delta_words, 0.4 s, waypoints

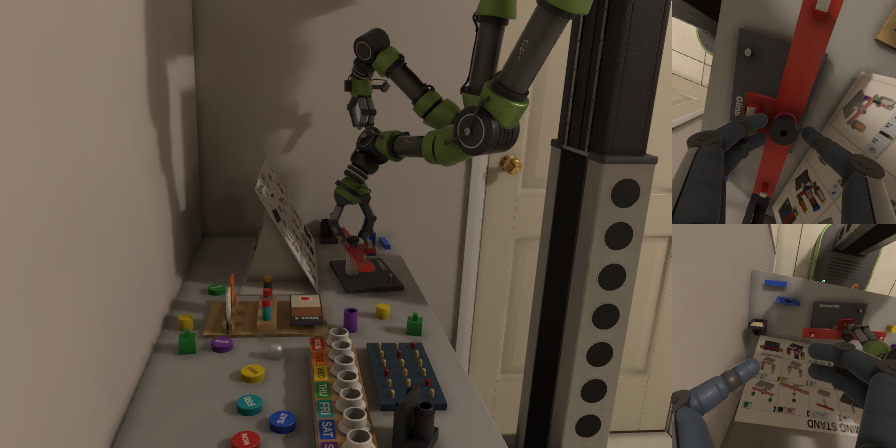R 71 212 1695, 0 100 0, 34 0 -94, 46, tips 0 -32 130, 12 31 131, -12 31 131. L 54 457 1463, 7 100 3, -92 8 -37, 38, tips 0 28 145, 12 -26 146, -12 -26 146. Base. Camera 578, 1 28 96, 100 -2 0

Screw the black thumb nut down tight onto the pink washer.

R right 0 open 1t500500500i500500500m500500500 L near 1 tipnear 1 ccw 60 open 1t500500500i500500500m500500500 B500500500
